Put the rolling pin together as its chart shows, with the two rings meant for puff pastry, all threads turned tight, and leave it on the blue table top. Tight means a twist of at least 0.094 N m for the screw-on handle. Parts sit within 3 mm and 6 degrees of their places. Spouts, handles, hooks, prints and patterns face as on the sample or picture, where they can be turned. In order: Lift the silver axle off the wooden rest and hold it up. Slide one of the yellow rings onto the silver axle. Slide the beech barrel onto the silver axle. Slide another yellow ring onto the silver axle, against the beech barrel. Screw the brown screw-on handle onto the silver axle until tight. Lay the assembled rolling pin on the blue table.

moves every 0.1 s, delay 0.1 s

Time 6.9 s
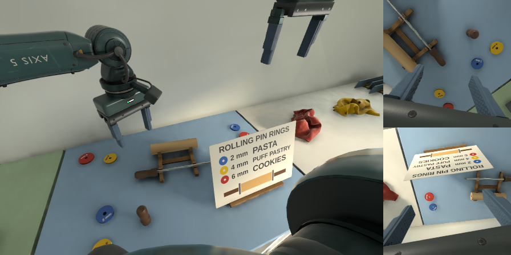C539 R549529345499600500410500456110e599500295 L458575328499600499439499421069e407518274 E474540

L500533514500481500500e508514508
L500532513500482500500e510511508
L500532513501482500500e509515508
L500532514501482500500e509518508
L500533514500482500500
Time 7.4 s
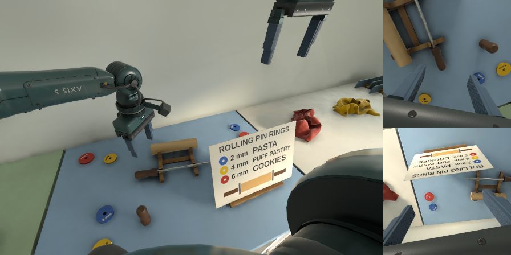C539 R549529345499600500410500456110e599500295 L458593335500600499469499405068e411526278 E474540

L500533513500482500500
L500533513500482500500
L500532514501482500500
L500532513501483500500
L500533510500486500500
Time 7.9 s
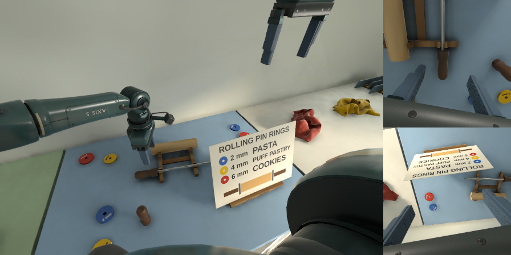C539 R549529345499600500410500456110e599500295 L458611342500600499503499400068e418537282 E474540

L500533507500489500500
L500531505501494500500
L499527503501497501500
L500520501
L500513500500500500500
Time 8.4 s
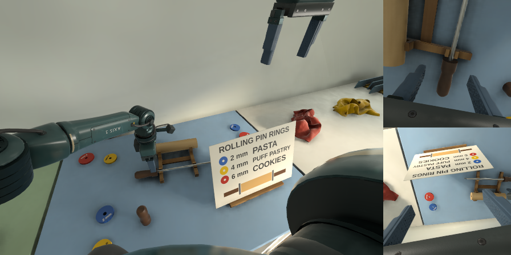C539 R549529345499600500410500456110e599500295 L458627346500600500520500402068e424548284 E474540

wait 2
L500500500
L500500500
hold
L499502498
L497505497
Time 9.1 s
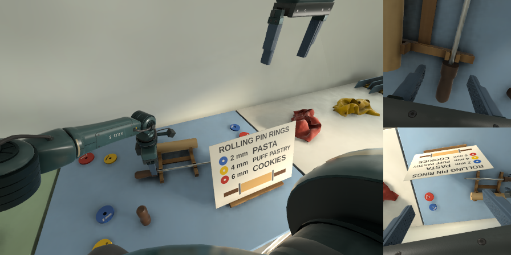C539 R549529345499600500410500456110e599500295 L458631346500600500520500402068e425551284 E474540

L496512496500499500500
L497519496
L498523497
L499522499
L499516500
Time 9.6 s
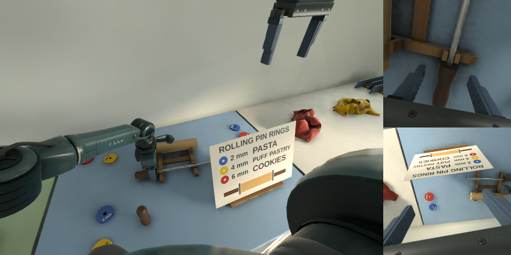C539 R549529345499600500410500456110e599500295 L457638344500600500521500402068e425555283 E474540

L500510500
hold
hold
L500500500
L500500500500500500460
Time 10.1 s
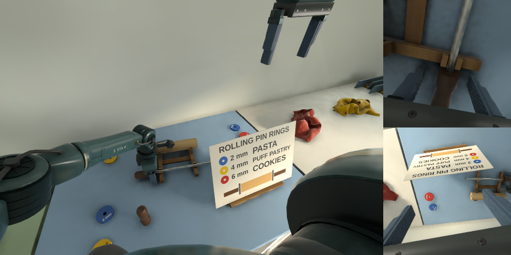C539 R549529345499600500410500456110e599500295 L457643344500600500521500402068e426558283 E474540

L500500500500500500460
L500500500500500500460
L500500500500500500460
L500500500500500500460
L500500500500500500461
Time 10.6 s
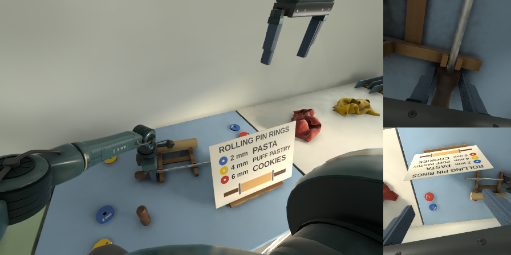C539 R549529345499600500410500456110e599500295 L457643344500600500521500402035e426558283 E474540

hold
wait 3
L500496500
L500491500
L501484500
L501480500
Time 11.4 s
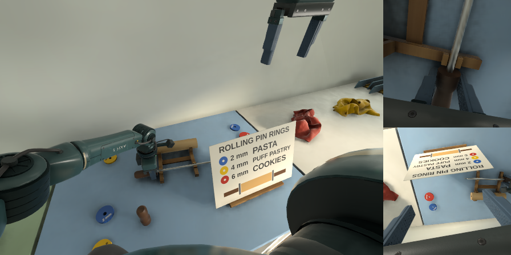C539 R549529345499600500410500456110e599500295 L457641344499600500521500402032e426557283 E474540

L500481501500500499500
L500488500
L500494500
hold
hold
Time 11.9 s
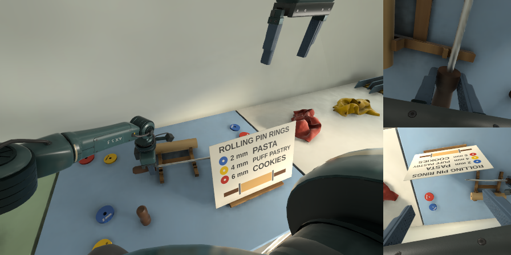C539 R549529345499600500410500456110e599500295 L457634344499600500521500402032e423552283 E474540

hold
L501494500
L500488500
L499480500501500499500
L497474499503499499500
L492467497506498499500e476470495
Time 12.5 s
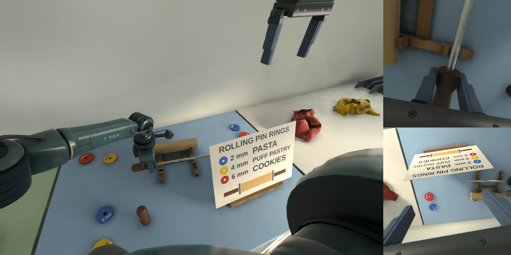C539 R549529345499600500410500456110e599500295 L457630344500600500521500402032e421549283 E474540

L488463495510497500500
L484463494513496501500
L482465493514496501500
L479464492516496501500
L478463491517496501500
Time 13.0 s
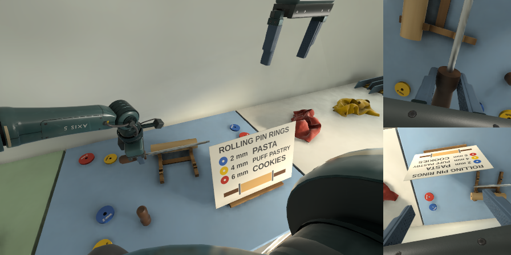C539 R549529345499600500410500456110e599500295 L450612342497598519526519405032e406531277 E474540

L479464490516495501500
L479465491515495502500
L478464491516495502500
L478463491517495502500e482476471
L478463491516495503500
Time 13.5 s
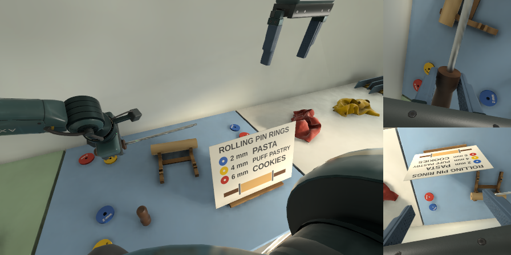C539 R549529345499600500410499456110e599500295 L438593337491588548533548418032e392516263 E474540

L479464491516495503500
L478463490516495503500
L476462490517495503500
L477462490516495503500
L478463490516495503500e488493472
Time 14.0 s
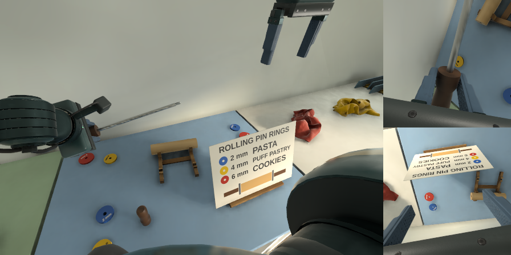C539 R549529345499600500410499456110e599500295 L426573332482568571536572440032e383508247 E474540

L478462490516495504500
L477462489517495504500
L477462489517495504500
L477463489516495504500e491501474
L477462488516494505500e493500475
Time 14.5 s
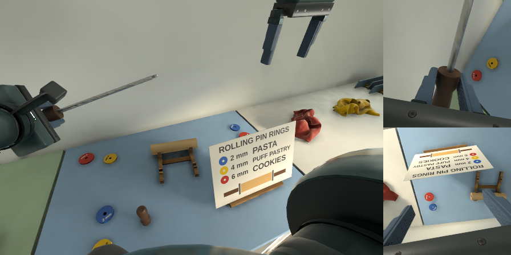C539 R549529345499600500410500456110e599500295 L414553326471543586534588468032e376507232 E474540

L477461488516494505500e492503475
L480465489514495504500e492505478
L483471491512497503500e495505482
L488479493509497502500
L492486495506498501500
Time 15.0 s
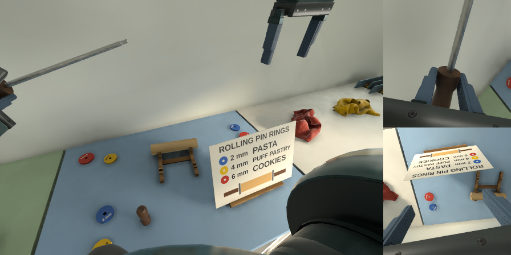C539 R549529345499600500410500456110e599500295 L403534320461516591528596495032e372508219 E474540

L496493498503499501500
hold
L500500500501500500500
hold
hold
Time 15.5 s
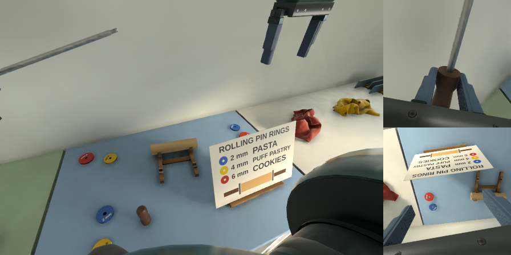C539 R549529345499600500410500456110e599500295 L401530319459510591526597501032e371509217 E474540

B500500501
B499502507
B498505519
B496508533
B495511546
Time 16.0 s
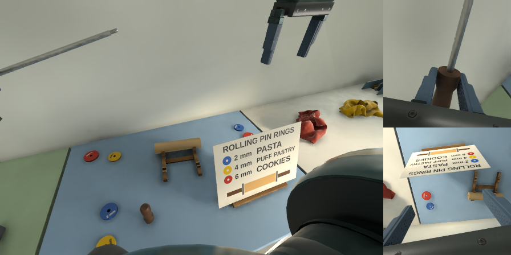C540 R549529345499600500410499456110e599500294 L401530319459510591526597501032e371509219 E474540

B494513557
B493515565
B492517571
B491518575
B491518576
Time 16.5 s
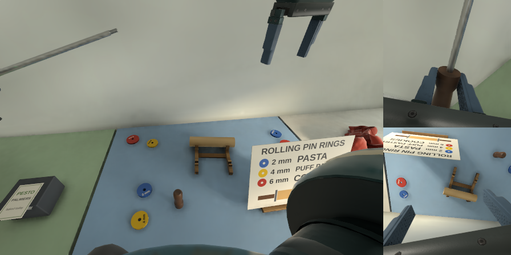C540 R549529345499600500410500456110e601500292 L401530319459510591526596501032e372509221 E474540

B491517574
B492516569
B493515562
B494512553
B495510542
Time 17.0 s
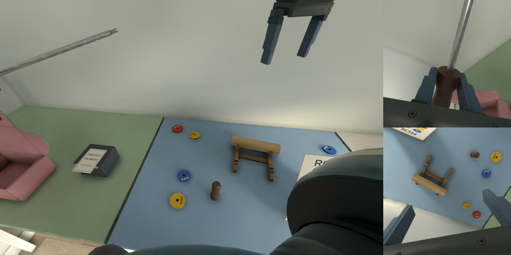C539 R549529345500600500410500456110e601500293 L401530319459510591526596501032e372509220 E474540

B497507528
B499503514
hold
hold
hold
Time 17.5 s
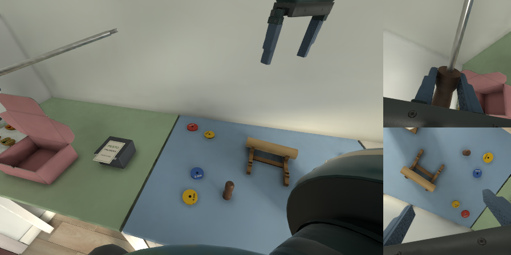C539 R549529345500600500410500456110e599500295 L401530319459510591526596501032e371509217 E474540

hold
hold
hold
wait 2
R502500501500501500500
R505502503500503501500
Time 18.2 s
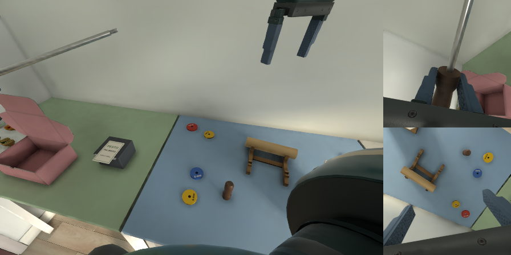C539 R549529345499600500410500456110e599500295 L401530319459510591526596501032e371509217 E474540

R511504507501505503500
R516507511501508505500e510510496
R521510513501510505500e511512495
R525514516502512506500e514517495
R529518518502514507500e516524496
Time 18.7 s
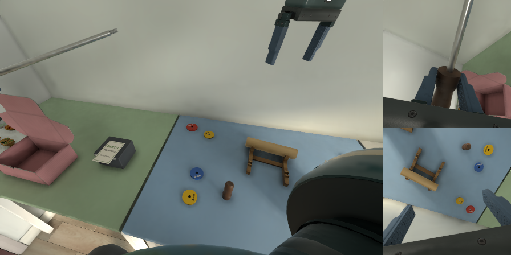C539 R556532350494600502406495466110e602504294 L401530319459510591526596501032e371509217 E474540

R532524520501516508500e516527496
R533531521500517508500e514530499
R532538522499518508500e513533500
R529545523498517508500e511537502
R523551523497516508500e507539506
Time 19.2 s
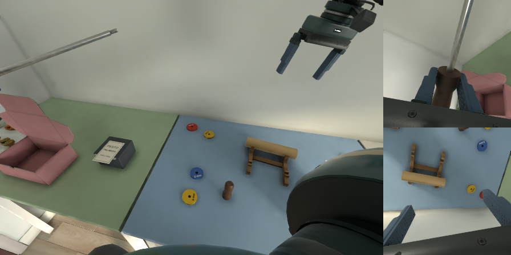C539 R572546360480598507402480495110e610519292 L401530319459510591526596501032e371509217 E474540

R516557523496515507500e503541509
R508562522496514506500e500542512
R498565522496512504500e495543515
R488566523495509503500e489540519
R478564523495507501500e482535524
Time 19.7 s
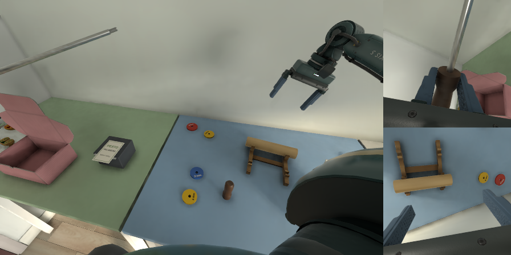C539 R579577373469595506408469523110e611542297 L401530319459510591526596501032e371509217 E474540

R468561523496504499500e477533526
R461556521497502497500e474528525
R457548520499500495500e470522528
R454540520501498493500e468516527
R453532520503496492500e466512526
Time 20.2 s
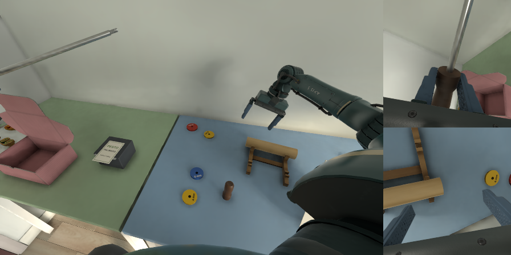C539 R562608384472596502409473531110e598558311 L401530319459510591526596501032e371509217 E474540

R454524520504495492500e465506525
R456517520506495491500e466500523
R460509520507495491500e467496521
R464503519508494491500e469495518
R468499518508495491500e471494515
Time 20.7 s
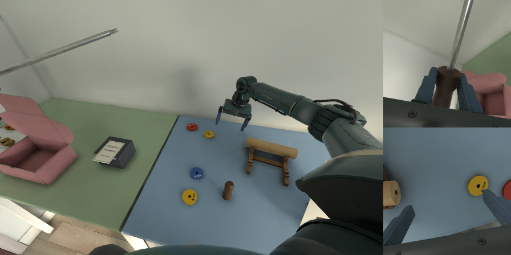C539 R538620396487599507403486521110e580560325 L401530319459510591526596501032e371509217 E474540

R472496517508495492500e474492512
R476494515508496493500e478491510
R482493513507496494500e483492507
R486493510506497496500e488494505
R490494507504498497500e491496503
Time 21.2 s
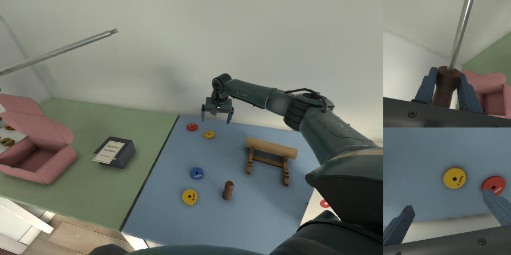C539 R524618404500598521401498512110e566557331 L401530319459510591526596501032e371509217 E474540

R494497504e493498502
Re497498501
R500500500501500500500
hold
hold
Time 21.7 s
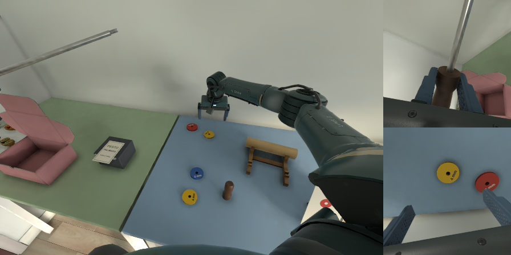C539 R521616406502597525400500510110e564555332 L401530319459510591526596501032e371509217 E474540

hold
hold
R501506500500500500473
R501514500
R500526500
R500535500
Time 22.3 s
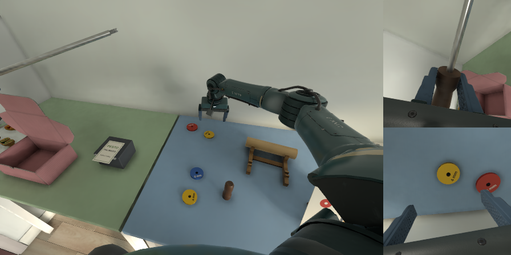C539 R521619406502597525400500510100e564556332 L401530319459510591526596501032e371509217 E474540

R500538500
R501535500
R500526500
R501517499
R500508499
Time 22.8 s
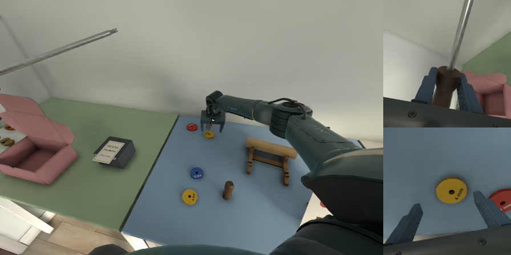C539 R521637406503597525400500510083e559564331 L401530319459510591526596501032e371509217 E474540

R500503500
hold
hold
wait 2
R500500500
R498502501
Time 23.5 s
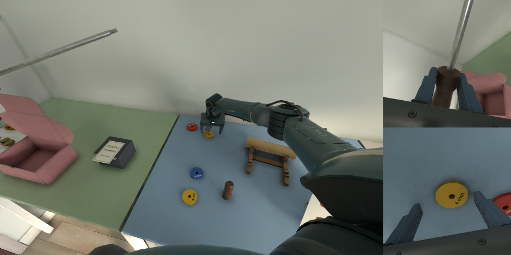C539 R521639406502597525400500510083e558565331 L401530319459510591526596501032e371509217 E474540

R497503502
R496503502499500500500
R496502501
R497502502
R498503502
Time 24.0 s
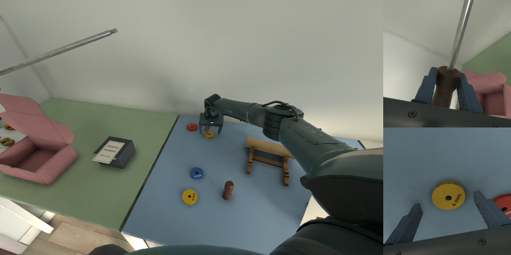C539 R520640407502597524400500510083e555565332 L401530319459510591526596501032e371509217 E474540

R498505501
R500505500
R500505499
R500505499
R500506500
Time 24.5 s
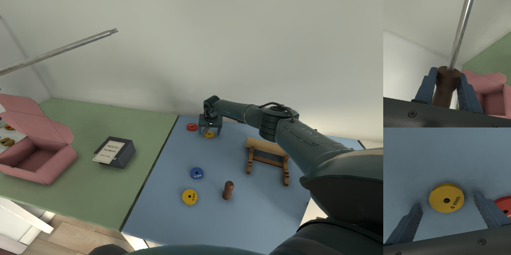C539 R519642408502597524400500510083e553567332 L401530319459510591526596501032e371509217 E474540

R500506500
R500506500
R500500500
hold
hold
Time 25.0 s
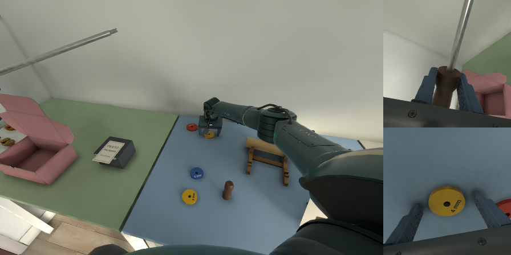C539 R519644408502597524400500510083e552567332 L401530319459510591526596501032e371509217 E474540

hold
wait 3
R500500500500499500460
R500500500500499500460
R500500500500500500460
R501500500500500500460
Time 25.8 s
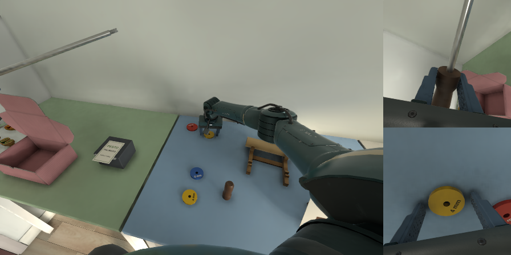C539 R519644408502597524400500509069e552567331 L401530319459510591526596501032e371509217 E474540

R500500500500500500460
R500500500500500500490
R500500499500500500490
R500500500500500500490
hold
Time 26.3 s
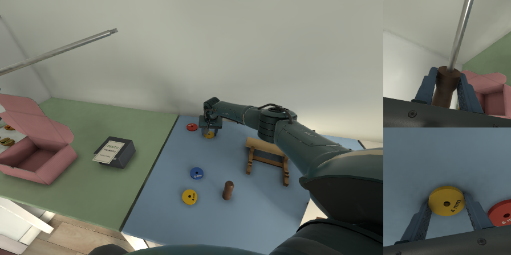C539 R519644408502597524400500509053e552567331 L401530319459510591526596501032e371509217 E474540

R500500500
hold
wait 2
R500496500
R500491500
R498481498499501501500
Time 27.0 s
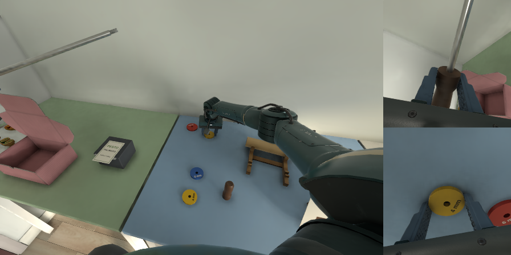C539 R519643408502597524400500509053e552567331 L401530319459510591526596501032e371509217 E474540

R496472495497502502500
R494465491495504503500
R490461486493506505500
R486457482490508507500
R484454478488509508500
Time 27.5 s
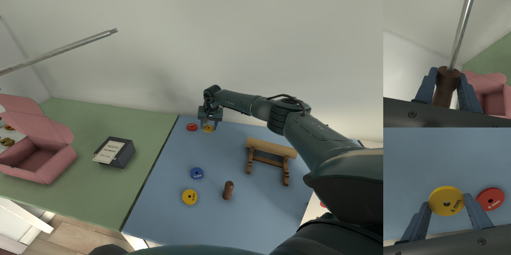C539 R516628404499598518401496515053e558560332 L401530319459510591526596501032e371509217 E474540

R482454476487509508500
R482453476486510508500
R482453476486510509500
R482453477487510509500
R482454478488509509500
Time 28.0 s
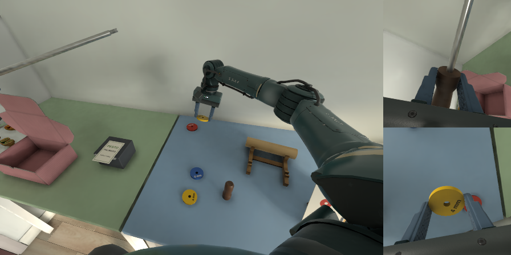C539 R507603392484599496407487534053e561552334 L401530319459510591526596501032e371509217 E474540

R483456479488509508500
R483455478487509508500
R482453477487509508490
R481452478487510509490
R481452478487510509490
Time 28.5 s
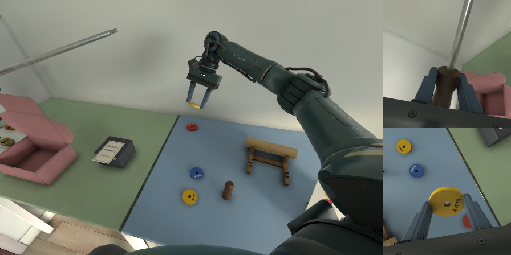C539 R498579380467592479417483552050e561546334 L401530319459510591526596501032e371509217 E474540

R481452478487509509500
R481451478487509509500
R482453479487509508500
R483455479488509508500
R483454479488509509500
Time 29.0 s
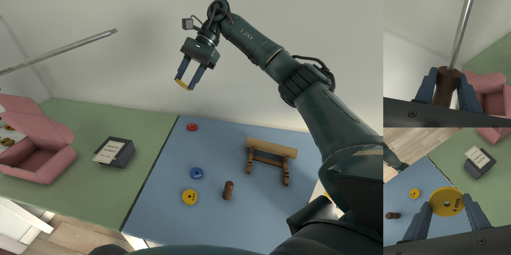C539 R488553368448579466430485570050e560541334 L401530319459510591526596501032e371509217 E474540

R482452479488510509500
R481450479487510509500
R481451480487510509500
R482453480488509508500
R482457481489508508500e500491499
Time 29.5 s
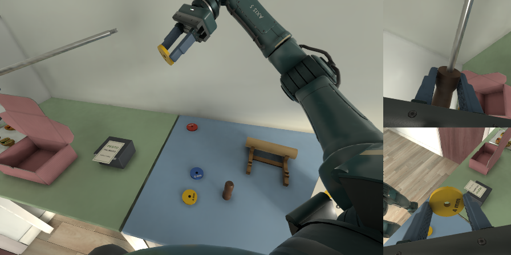C539 R478527357431560461446493584050e560537334 L401530319459510591526596501032e371509217 E474540

R481467482491507507500
R480479485493505505500
R480491488496503502500
R481499490
R486503493500500501500
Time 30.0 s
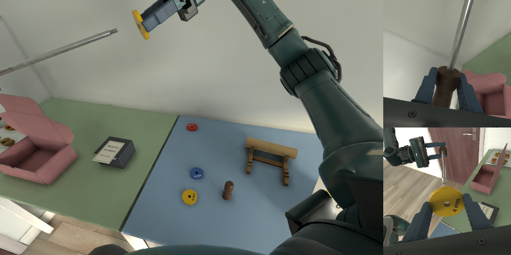C539 R468512348421547461456501590050e558534335 L401530319459510591526596501032e371509217 E474540

R491503496
R496501498
hold
hold
hold
